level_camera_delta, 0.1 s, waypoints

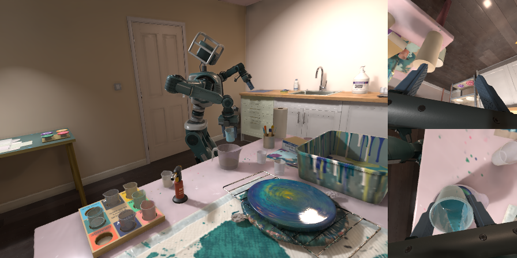R 187 358 1117, 9 98 18, 89 1 -47, 55. L 491 150 1759, 46 86 -20, 40 0 92, 87. Base. Camera 539, -2 26 96, 100 7 0

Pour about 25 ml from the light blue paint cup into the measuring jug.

R499502498488500506493 L500499499 B500500500
